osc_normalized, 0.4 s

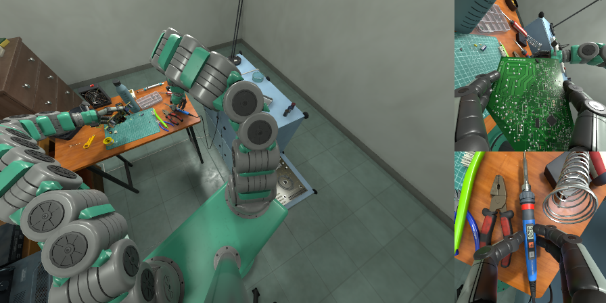R 710 -324 784, 28 7 -96, 26 -97 0, 12, tips 0 -16 144, 12 12 146, -12 14 147. L 761 -43 904, -8 -92 -39, -53 -30 80, 101, tips 0 61 146, 12 -56 147, -12 -59 146. Camera -3 -46 1474, 36 -35 -87, -70 -71 0

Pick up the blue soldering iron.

[-0.148, 0.078, 0.291, 0.000, 0.000, 0.000, 1.00, 0.000, 0.003, -0.003, 0.000, 0.002, 0.003, 0.000, -0.003, -0.003, 0.028, -0.042, -0.077, 0.059, -0.387, -0.184, -0.37, 0.000, 0.000, 0.000, 0.000, 0.000, 0.000, 0.000, 0.000, 0.000]
